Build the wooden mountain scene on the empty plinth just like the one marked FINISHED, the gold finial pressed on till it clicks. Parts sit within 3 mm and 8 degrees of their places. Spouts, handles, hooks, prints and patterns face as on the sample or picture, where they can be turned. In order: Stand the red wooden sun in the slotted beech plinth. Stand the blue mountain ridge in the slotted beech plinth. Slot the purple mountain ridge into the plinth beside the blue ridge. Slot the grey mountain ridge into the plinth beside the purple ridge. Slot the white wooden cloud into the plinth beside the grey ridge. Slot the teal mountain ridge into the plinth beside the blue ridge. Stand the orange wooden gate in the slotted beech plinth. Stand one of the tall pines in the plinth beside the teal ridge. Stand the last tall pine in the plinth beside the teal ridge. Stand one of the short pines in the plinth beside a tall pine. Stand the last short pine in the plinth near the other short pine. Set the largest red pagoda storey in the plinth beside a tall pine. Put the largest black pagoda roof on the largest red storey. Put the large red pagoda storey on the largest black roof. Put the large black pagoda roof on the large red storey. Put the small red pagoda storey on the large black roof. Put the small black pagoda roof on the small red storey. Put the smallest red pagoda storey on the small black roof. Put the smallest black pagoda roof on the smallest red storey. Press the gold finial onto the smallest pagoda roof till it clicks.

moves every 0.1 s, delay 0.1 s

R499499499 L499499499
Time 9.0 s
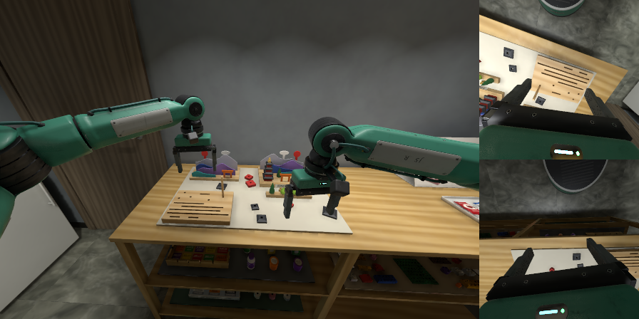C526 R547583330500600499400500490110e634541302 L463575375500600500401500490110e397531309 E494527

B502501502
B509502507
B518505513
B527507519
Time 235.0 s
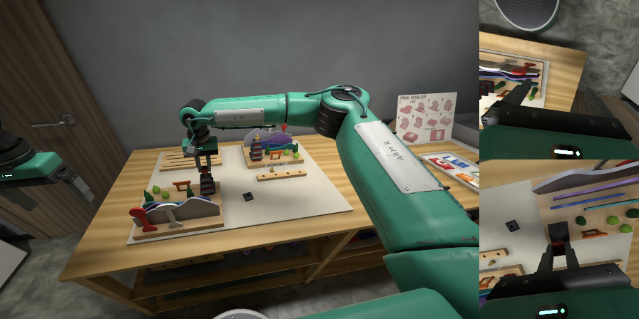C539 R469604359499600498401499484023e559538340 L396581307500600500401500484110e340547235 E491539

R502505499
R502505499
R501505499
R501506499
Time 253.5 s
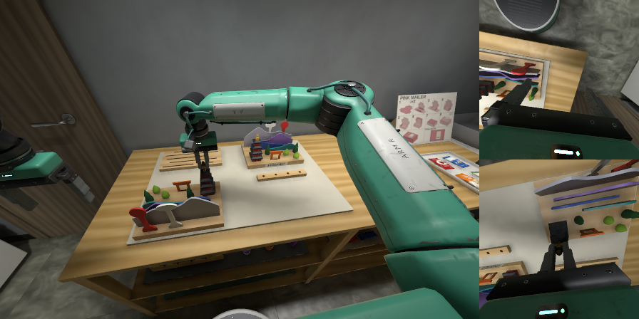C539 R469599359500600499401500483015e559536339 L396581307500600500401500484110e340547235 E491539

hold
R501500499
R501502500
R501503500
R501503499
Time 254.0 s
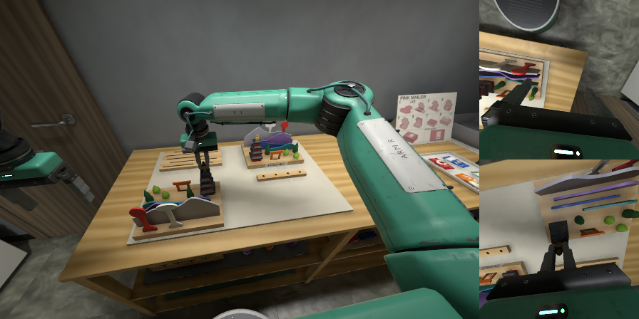C539 R469600359500600499401500483015e559536339 L396581307500600500401500484110e340547235 E491539

R501503499
R501503499
R501502499
R502502499
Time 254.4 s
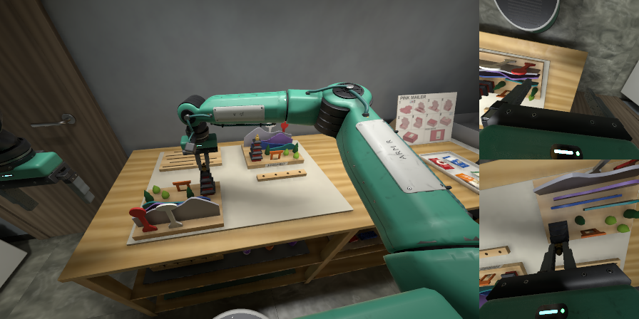C539 R469601359500600499401500483015e559537340 L396581307500600500401500484110e340547235 E491539

R502502499
hold
hold
hold
R501501499
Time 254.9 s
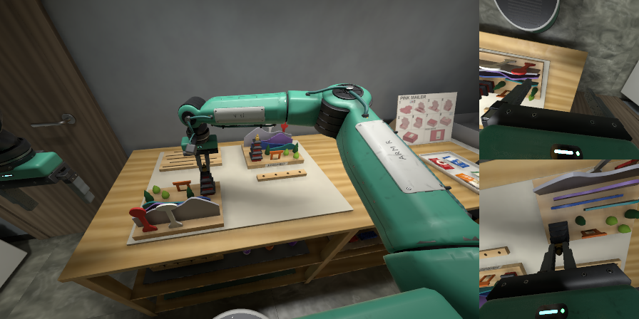C539 R469602359500600499401500483015e559537340 L396581307500600500401500484110e340547236 E491539

R501504499
R501505499
R501505499
R501506499
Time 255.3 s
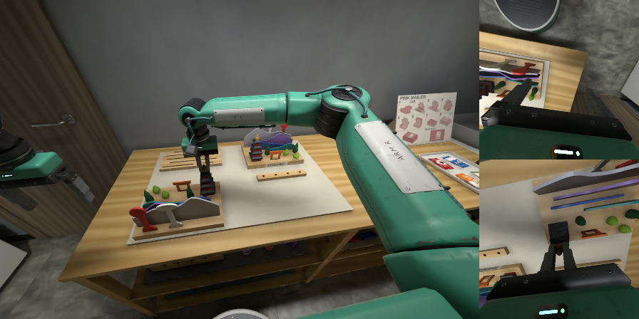C539 R469603359500600499401499483015e559538340 L396581307500600500401500484110e340547236 E491539

R501508500
R501509500
R501509499
R502509499
hold
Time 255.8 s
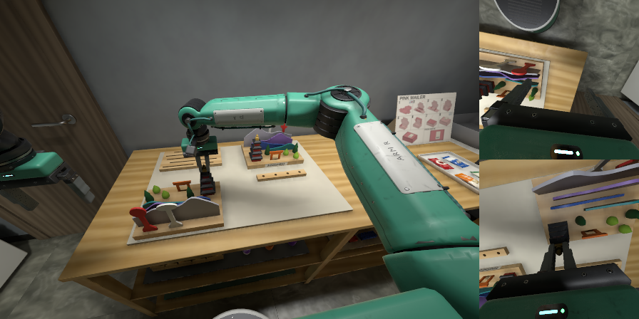C539 R469603359499600499401499483015e559538340 L396581307500600500401500484110e340547236 E491539

hold
R502505499
R502502499
R502499499
R502497499
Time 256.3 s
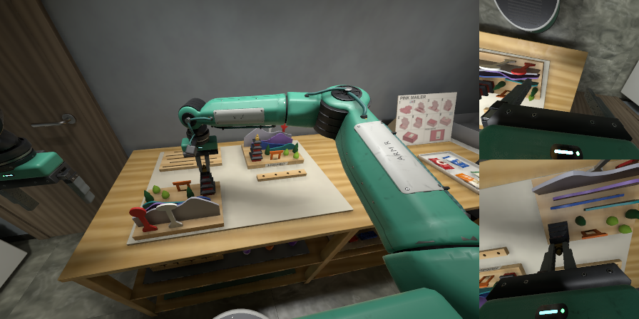C539 R469603359500600499401500483015e559538340 L396581307500600500401500484110e340547236 E491539

hold
hold
hold
R501498499500500500510
hold
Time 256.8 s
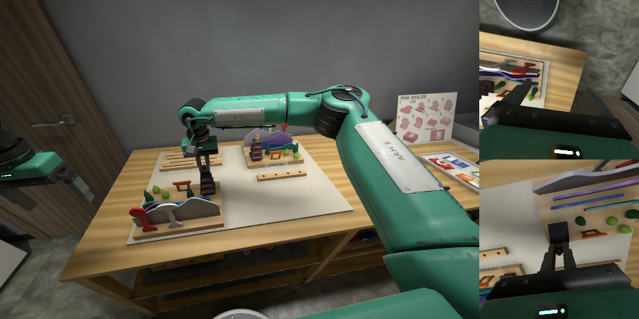C539 R469603359500600499401500483021e559538340 L396581307500600500401500484110e340547235 E491539

R501499499
hold
hold
hold
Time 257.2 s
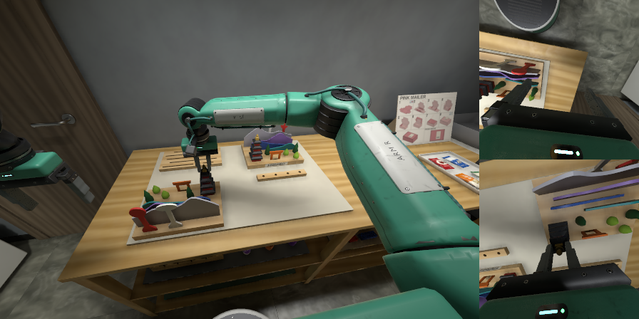C539 R469603359500600499401500483025e559538340 L396581307500600500401500484110e340547235 E491539

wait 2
R503492499500500500525
R505484499
R511473497
R519464495e516481495
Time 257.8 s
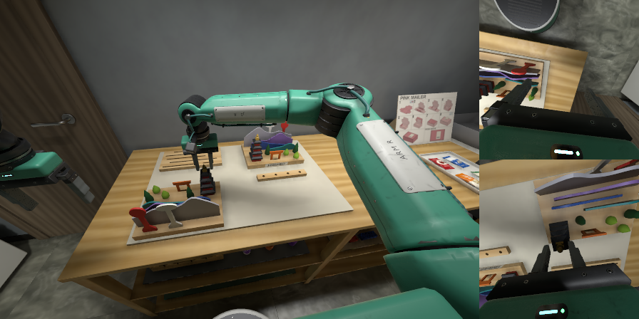C539 R470599359500600498401500483050e562535339 L396581307500600500401500484110e340547235 E491539

R529459493e526478493
R536459491e532479491
R539463491
R538468491
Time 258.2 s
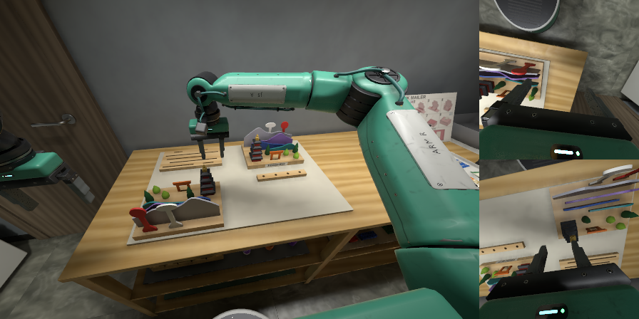C539 R483581356500600499401500483050e576525335 L396581307500600500401500484110e340547236 E491539

R534476492
R528483493
R520492495
R512498497
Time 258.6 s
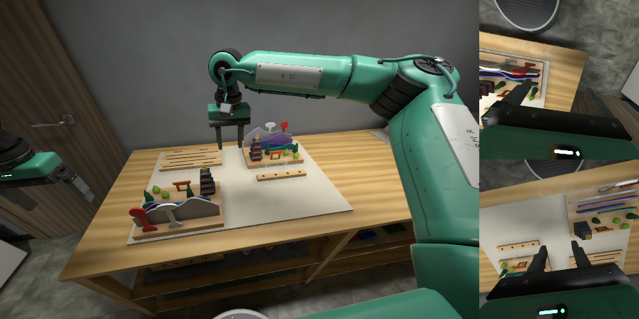C539 R496572353500600499401499483050e587523332 L396581307500600500401500484110e340547236 E491539

R506500498
hold
hold
R501499499
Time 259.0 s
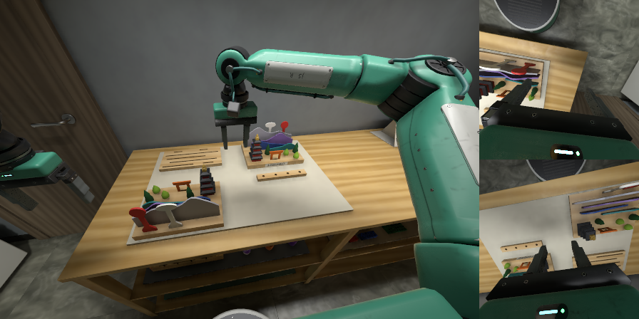C539 R498572352500600499401500483050e588523331 L396581307500600500401500484110e340547235 E491539

hold
hold
hold
hold
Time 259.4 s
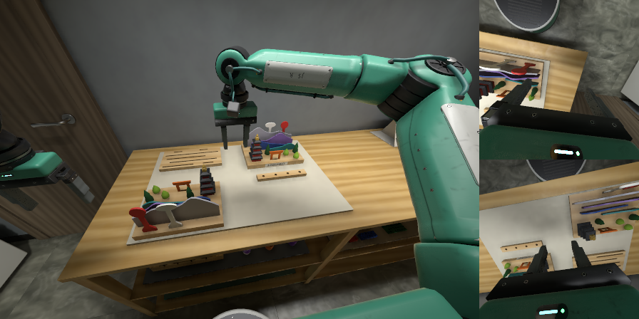C539 R498572352500600499401500483050e588523331 L396581307500600500401500484110e340547235 E491539

hold
hold
hold
hold
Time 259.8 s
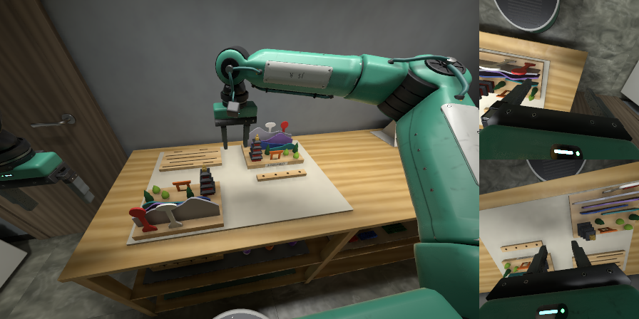C539 R498572352500600499401500483050e588523331 L396581307500600500401500484110e340547235 E491539

done
